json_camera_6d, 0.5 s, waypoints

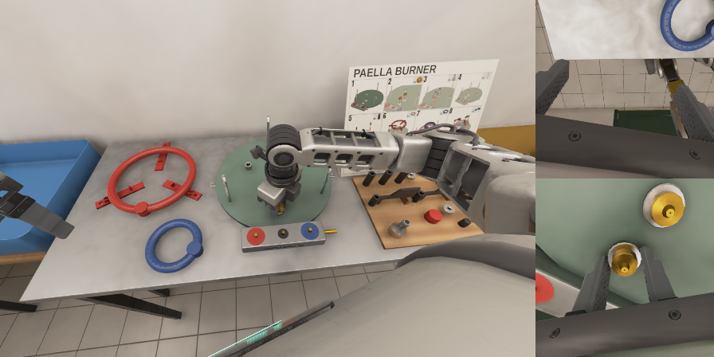R 29 72 527, 1 63 78, 60 -63 50, 33. L -358 67 296, 0 62 78, 99 11 -9, 110. Base. Head -22 52. Camera 1339, 0 -62 -78
{"right": {"position": [0.029, 0.072, 0.527], "rotation": [-0.798, -0.467, 0.382, 0.603, -0.625, 0.496], "gripper": 0.033}, "left": {"position": [-0.358, 0.067, 0.296], "rotation": [0.141, -0.775, 0.616, 0.990, 0.112, -0.087], "gripper": 0.110}, "base": [0.000, 0.000, 0.000], "head": [-0.383, 0.899]}

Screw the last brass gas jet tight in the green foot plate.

{"right": {"position": [0.028, 0.072, 0.530], "rotation": [-0.961, 0.220, -0.170, -0.278, -0.752, 0.598], "gripper": 0.033}, "left": {"position": [-0.358, 0.067, 0.297], "rotation": [0.141, -0.775, 0.616, 0.990, 0.112, -0.087], "gripper": 0.110}, "base": [0.000, 0.000, 0.000], "head": [-0.383, 0.899]}
